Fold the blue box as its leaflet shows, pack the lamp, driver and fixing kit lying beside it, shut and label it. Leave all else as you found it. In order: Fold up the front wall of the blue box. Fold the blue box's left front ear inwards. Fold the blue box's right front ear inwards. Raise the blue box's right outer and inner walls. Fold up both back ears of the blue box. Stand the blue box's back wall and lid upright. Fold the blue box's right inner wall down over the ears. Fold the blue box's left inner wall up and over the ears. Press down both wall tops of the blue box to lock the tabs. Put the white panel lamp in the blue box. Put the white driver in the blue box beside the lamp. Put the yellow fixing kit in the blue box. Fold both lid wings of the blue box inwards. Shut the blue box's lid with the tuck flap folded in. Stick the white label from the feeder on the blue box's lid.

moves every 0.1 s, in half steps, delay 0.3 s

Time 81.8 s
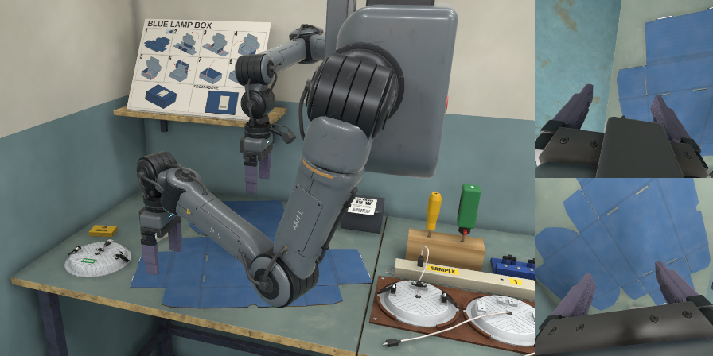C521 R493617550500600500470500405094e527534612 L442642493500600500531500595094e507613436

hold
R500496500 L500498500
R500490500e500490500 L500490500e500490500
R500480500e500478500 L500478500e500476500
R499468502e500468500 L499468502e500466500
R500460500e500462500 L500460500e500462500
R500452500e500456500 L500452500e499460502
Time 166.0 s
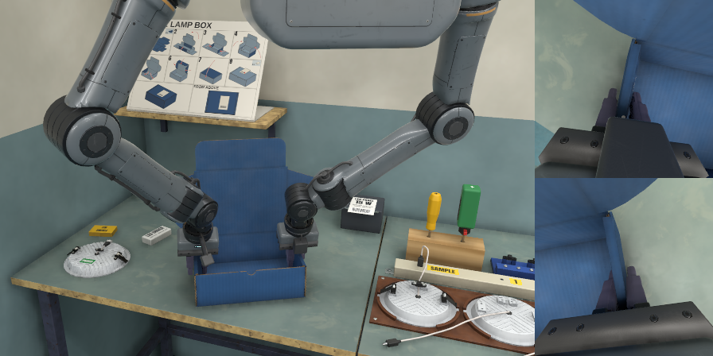C521 R517663527497594534599497516014e594560508 L456663517491594533599503517021e424550442

R504522498 L493522499
R506528500 L493530499499498504492
R506526500 L494530498
R506528500503502497506 L494530498499498507504
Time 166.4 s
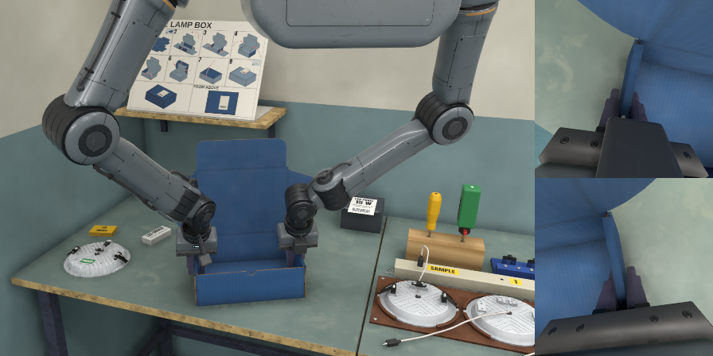C521 R517664528498594534599497514015e592560507 L455663518492594534599503516018e425551443

R506528502 L494530498
R506528502 L494530498500498506500
hold
R506526505
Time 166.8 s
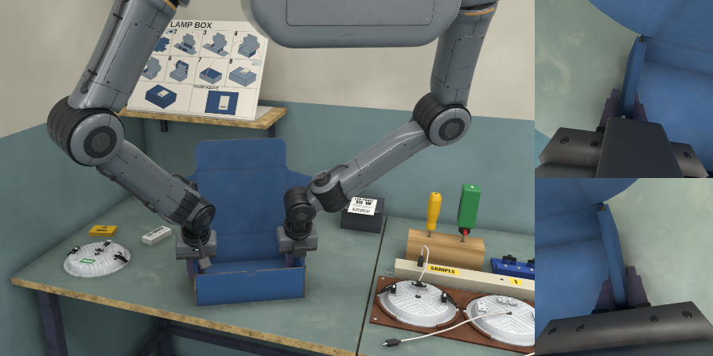C521 R517666527499595531599497514015e591561506 L455666518492594533599503516017e426551444

hold
hold
L494510498503498505510
L496496499503498505492
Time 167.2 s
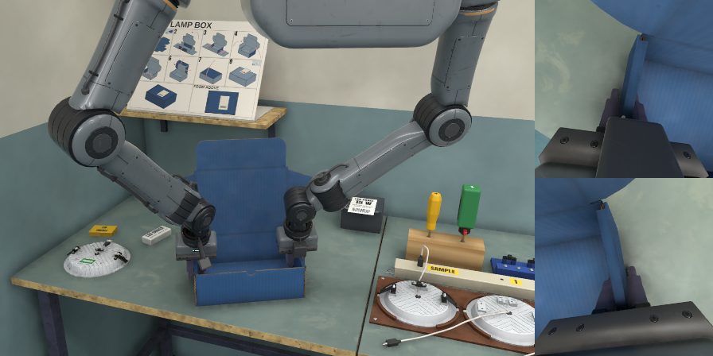C521 R517666527499595530599497514015e592561506 L455666518492594532599503516017e426552444

L496486499
L496482502503498505500
L497484503
L499488502
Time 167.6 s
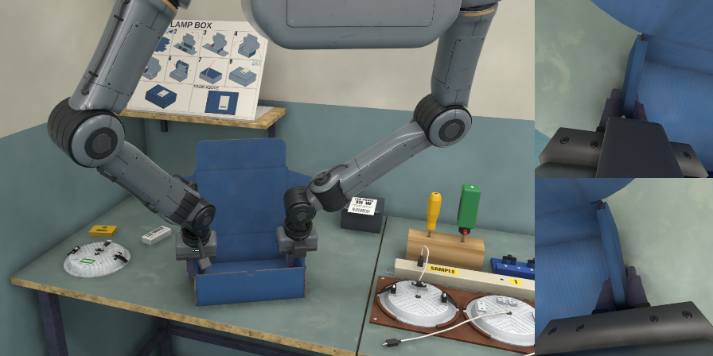C521 R517666527499595530599497514015e592561506 L455666517492595532599503516017e425551443

hold
L499494502
L499496502502498504494
hold
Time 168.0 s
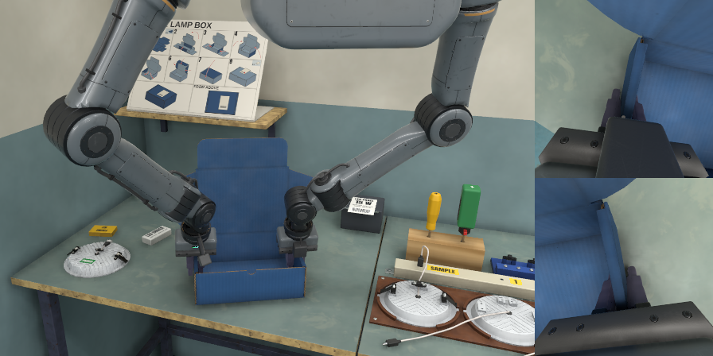C521 R517666527498595530599498515015e592561506 L455663517491594532599504516014e424550442

hold
L499502502502498501509
L499508502
L497514500
L497520500
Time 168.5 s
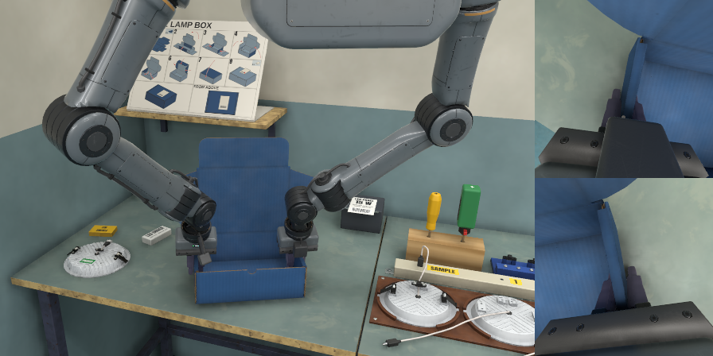C521 R517666527498595530599498515015e592561506 L455663517491594532599504516013e424550442

L499522502
L500522500500498503505
L500524500
L500524500
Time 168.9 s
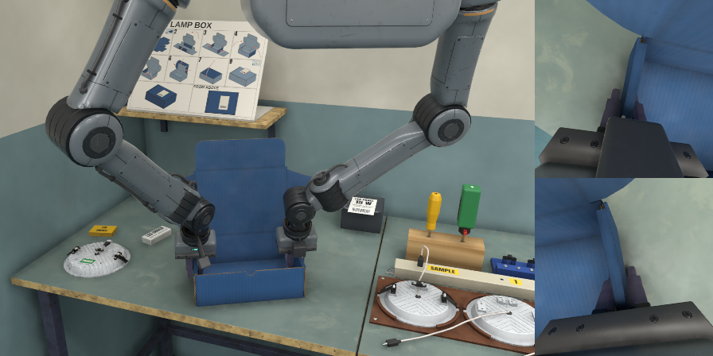C521 R517666527499595530599497515015e591561506 L454665518491594533599504517016e426551443

L499524502
hold
hold
hold
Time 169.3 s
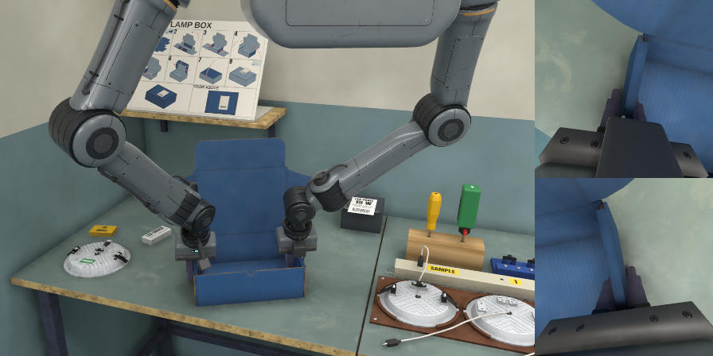C521 R517666527499595530599497514015e591561506 L454666517491594532599504517015e426552444

hold
R509526505511502496510 L499524502503498505510
R509528505511504494507 L499526502502498507507
R510528506514504491500 L496526502502496510500
R510528506512506489500 L496526502502494513500
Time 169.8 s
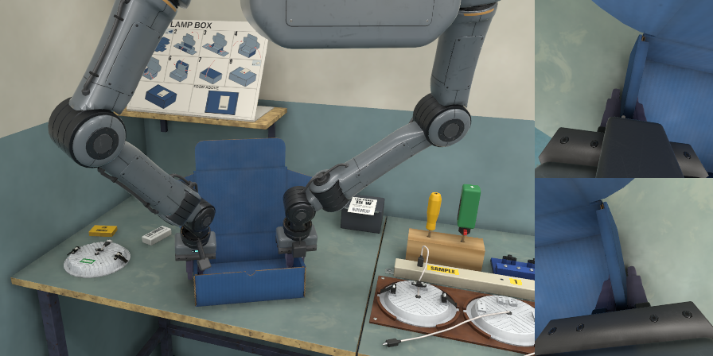C521 R517666527499595530599497514015e591561506 L454666517491594532599504517015e426552444

R510528506512508489500 L496526502502494513500
R509528508514508491500 L497526503504494511500
hold
R505522507514506496506 L502520504506496505505
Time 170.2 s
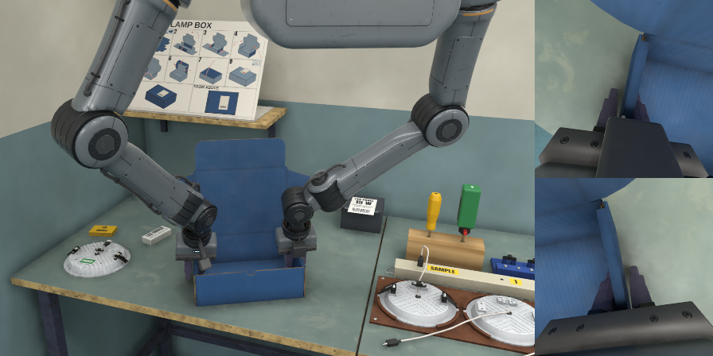C521 R518666527503595530599492514022e590561506 L453667517486594530598509517022e427553444

R499500507514504499500 L509498505506498502500e500502503
R493474505511504502508 L513472506504498498507e484490494
R493446502506502508500 L512446505494498492500
R496426502501498511500 L503428503481502486500
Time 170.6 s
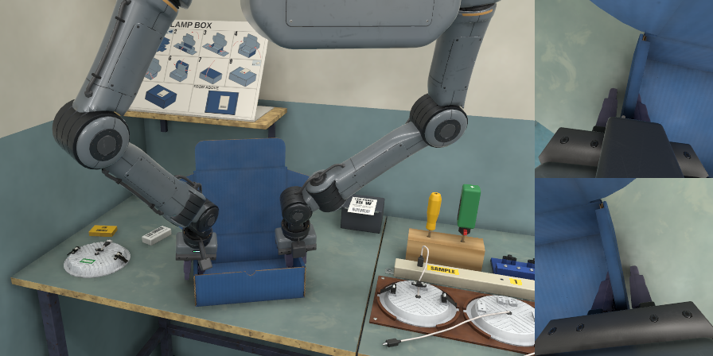C521 R518666527504595531599492514024e590561506 L454666517486594530598509517022e427553444

R500420503498496511500 L499418502478504483500e498486472
R500408503498498509500 L496406499485502490500e511490460
R511402499498498506520 L495408496
R541414501498496514500 L494446498
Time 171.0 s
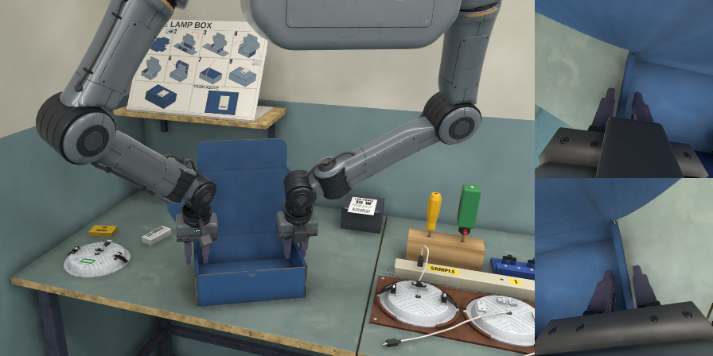C521 R517651527496595531599499515030e601559509 L456651518496598520599501516030e423549440

R578434507497492524500e632460479 L497484500
R607452511496490529500
R609464512496490529500
R595476516497492524500
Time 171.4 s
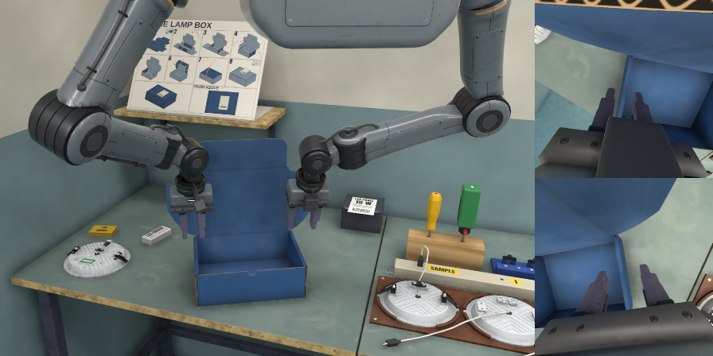C521 R526632528485595529598510518050e621554507 L455638518497598518599500515030e424548434

R576486513497494519500
R542494507
R511500502500498503500
hold
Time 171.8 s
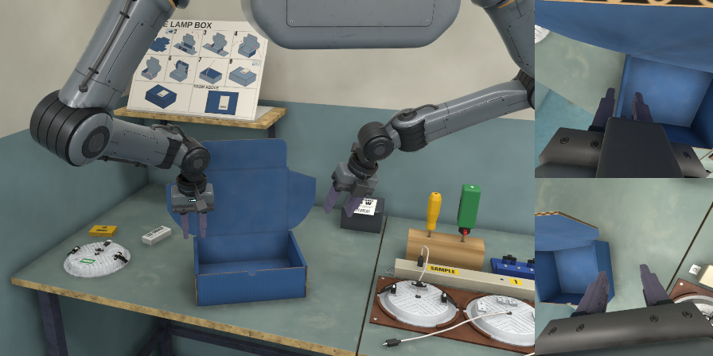C521 R547626530466591525593528523050e646538504 L455638518498598517599500515030e424548434

hold
hold
hold
R499502502 L500502500
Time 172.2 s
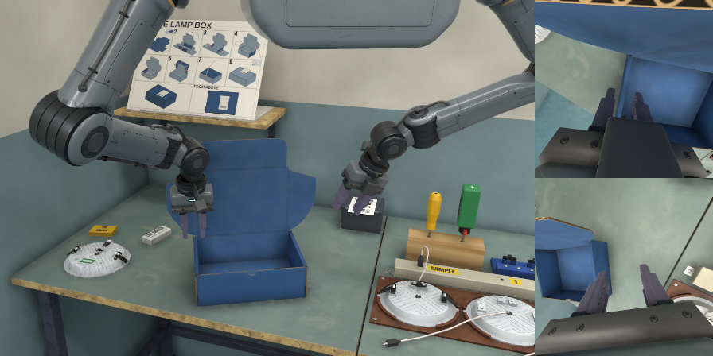C521 R548626531465590525592529524050e648536504 L455638518497598517599500515030e424548434

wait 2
R500502500 L495500496500502500503
L463496479497514500500
L428490458493526502506
L411486450492532501500
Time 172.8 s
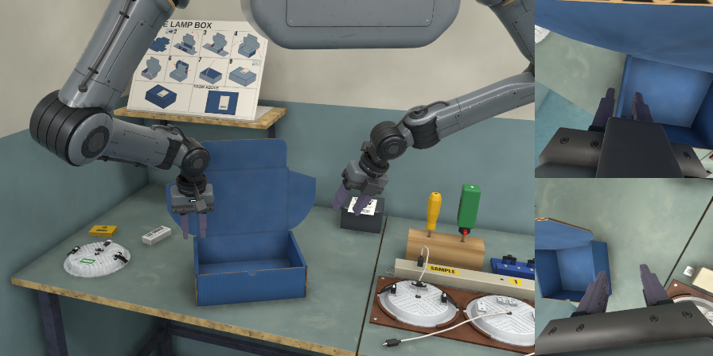C521 R548626531465590525592529524050e647536504 L455638518497598517599500515030e424547434

L414486449492534501508
L414488449492534501500
L413488459493530499500
L419496504498518499500
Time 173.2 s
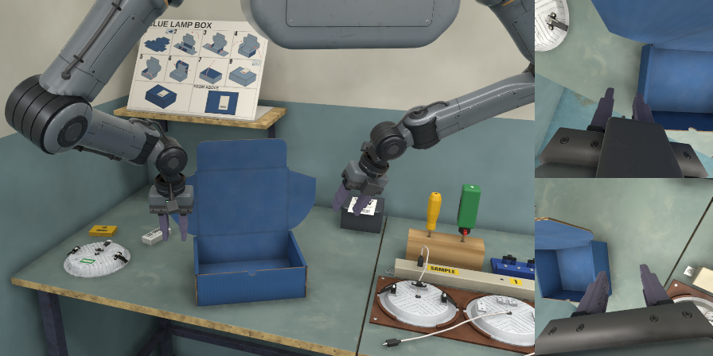C521 R548626531465590525592529524050e647537504 L440636509500599513600501496038e412537431

L424508554503506500500
L429512576506500500500
L427512577507500498500
L427512575507500498500
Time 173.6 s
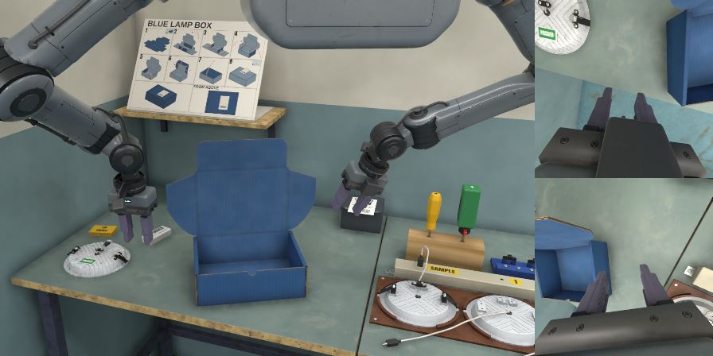C521 R548626531465590524592529524050e647537504 L421634505502599510597500478038e404530434

L427512577506500500500
L429512576506500500500
L429514576506500500500
L430526572506500500500
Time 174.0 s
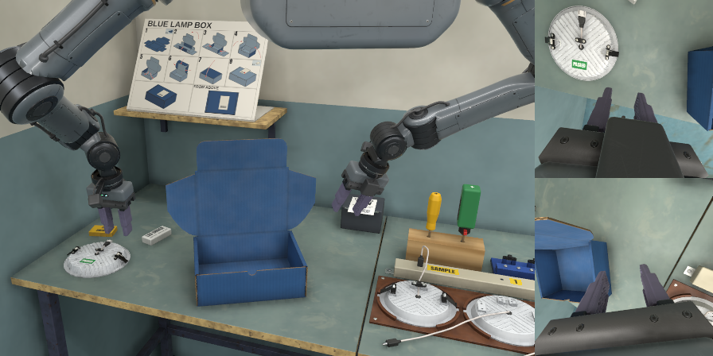C521 R548626531465590525592529524050e647537504 L405637522504599515597500478038e404535447

L439540567506500500500
L463568545
L487584521
L502560504
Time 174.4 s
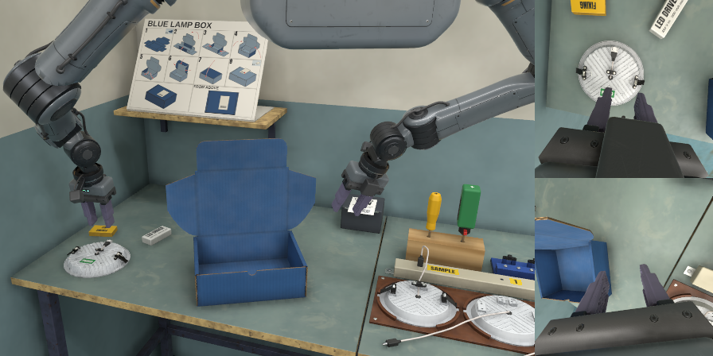C521 R548626531465590525592529524050e647537504 L390642539505598519597500477038e406539465

hold
L497502497
hold
L501506498
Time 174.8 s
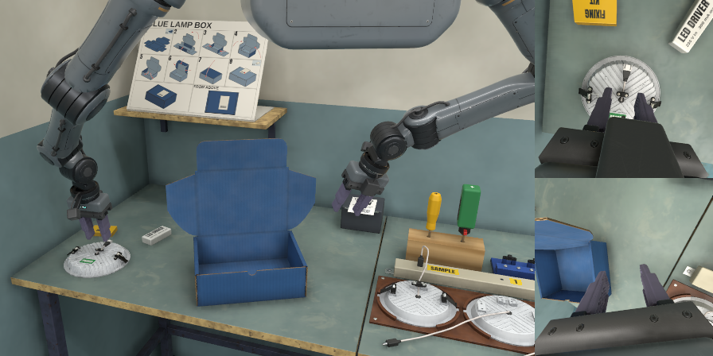C521 R548626531465590525593529524050e647537504 L387655544505598520597500477038e412542476

L500524500500498500500
L500540503500496500495
L503540505
L502528504
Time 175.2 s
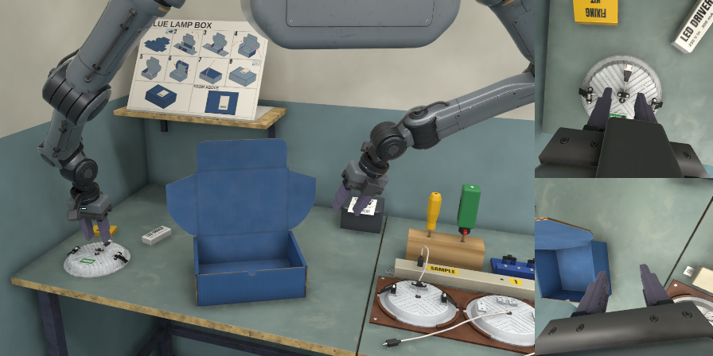C521 R548626531465590525592529524050e647537504 L386656543505598520597500478038e413543478

L499514502
hold
hold
L500504497500500500467
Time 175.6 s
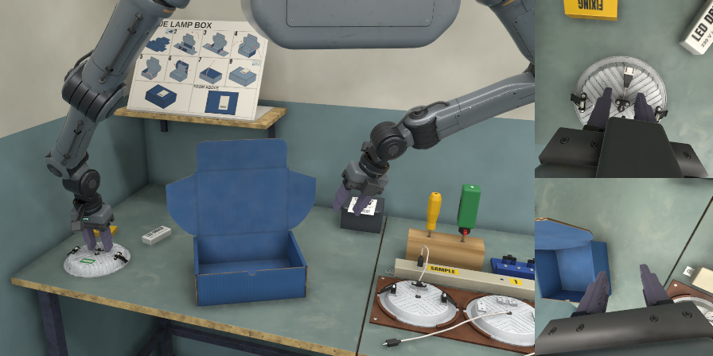C521 R548626531465590525592529524050e647537504 L387663544504598520598500479033e417543487

hold
hold
hold
hold
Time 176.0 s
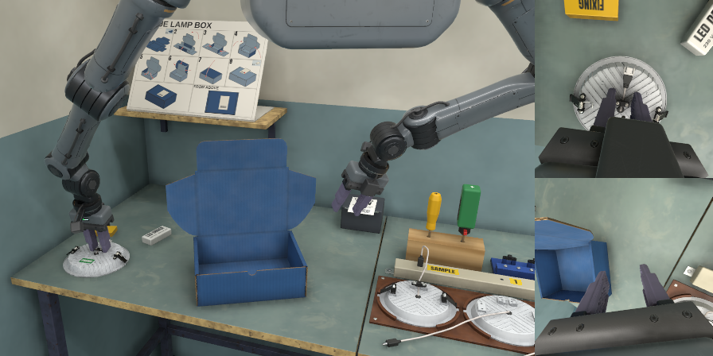C521 R548626531465590525592529524050e647537504 L387663545505598520598500479024e417543488

hold
L501502498
L501494498
L501482498
L497456495
L497440492
L498456493
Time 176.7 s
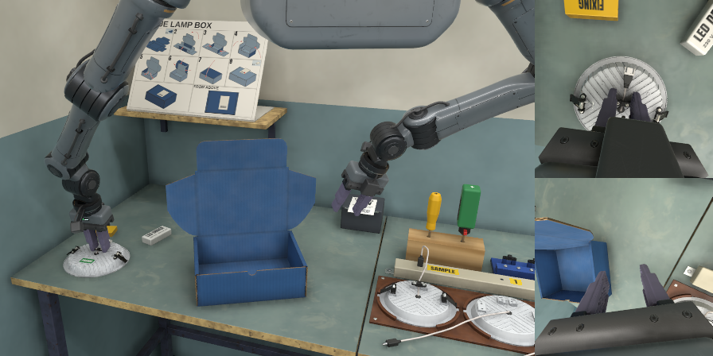C521 R548626531465590525592529524050e647537504 L387662544504598520598500479024e416544484

hold
L503498503
hold
L498492499
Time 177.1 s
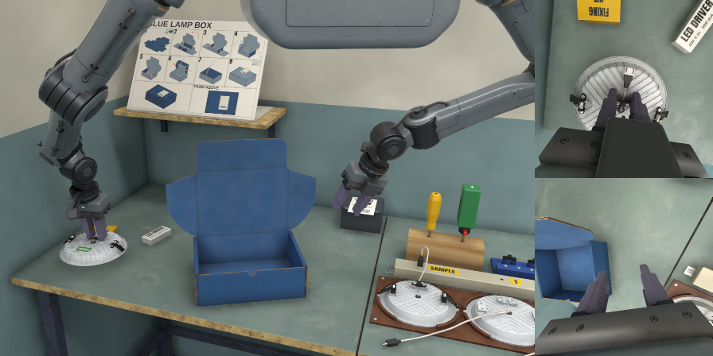C521 R548626531465590524592529524050e647537504 L387653543504598520598500479024e411542474

L506458487
L518424470
L540430445500500500500
L564456429
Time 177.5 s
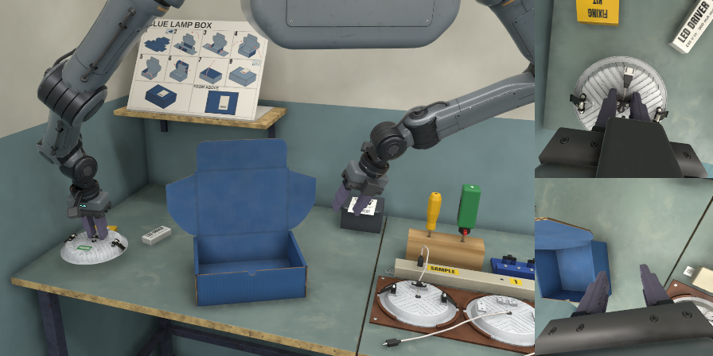C521 R548626531465590525592529524050e647537504 L387651543505598520598500479024e409541470

L579476421
L578484419
L575488420
L578488422
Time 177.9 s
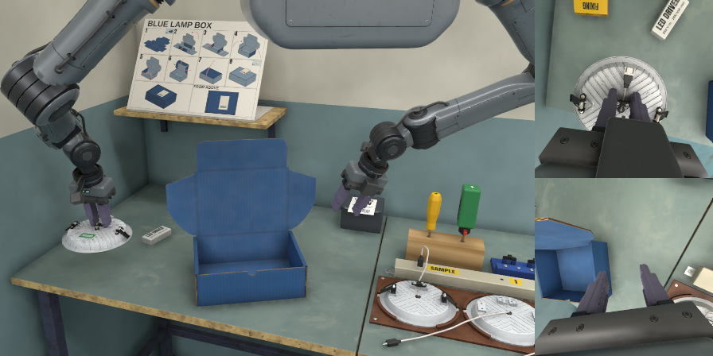C521 R548626531465590524592529524050e647537504 L398638530504598520598500479024e404535447

L584490427500502500500
L591490438
L600492457
L606494478
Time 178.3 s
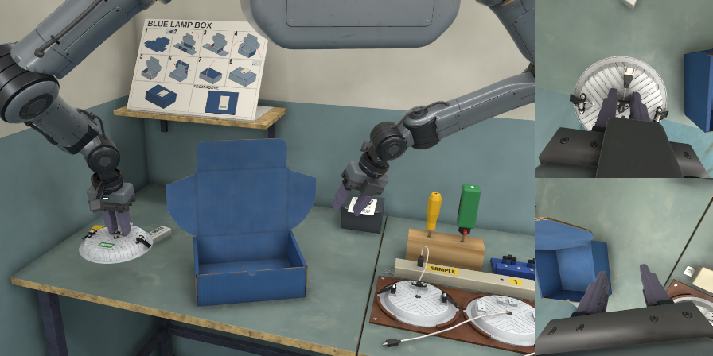C521 R548626531465590524592529524050e647537504 L415635513504598520598500479024e405529431

L609496499
L610498513
L609500523
L608500528
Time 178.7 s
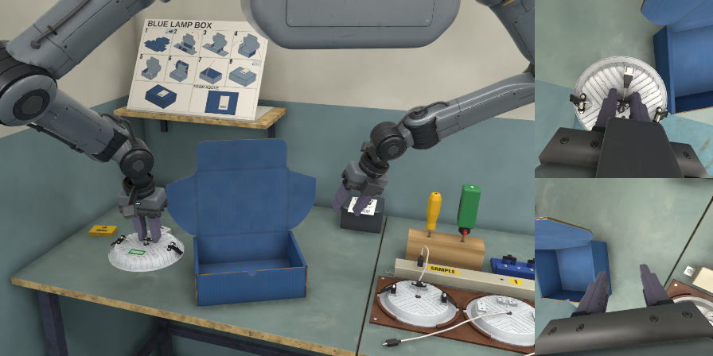C521 R548626531465590525592529524050e647537504 L438634505504598520598501478024e411533425

L607498529
L606498531
L607502532500502497500
L606504536
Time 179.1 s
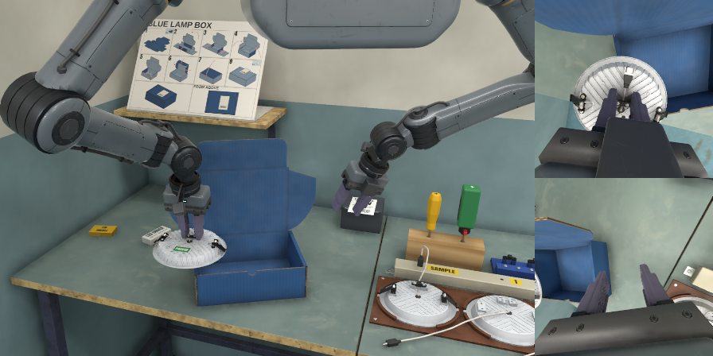C521 R548626531465590525593529524050e647537504 L462634510504598520598501478024e423544429

L601506545
L590516549
L555552532
L518586510
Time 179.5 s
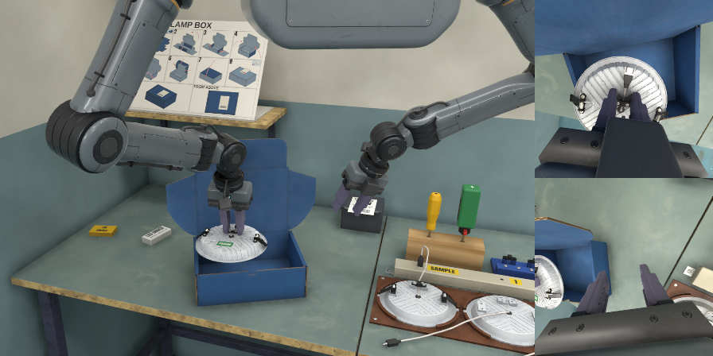C521 R548626531465590525593529524050e647537504 L485635518505598520597500478024e433554440

L497596497e512508535
L497588497
L498566499
L500544497500500500500
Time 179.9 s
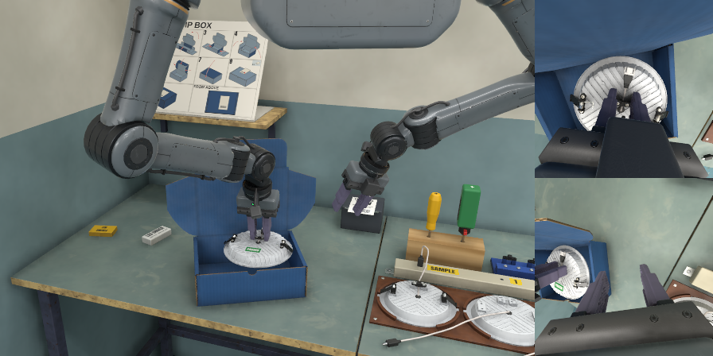C521 R548626531465590525592529524050e647536504 L495648524505598520597500477024e439559451

L497526497
L499516502
L500508500
hold
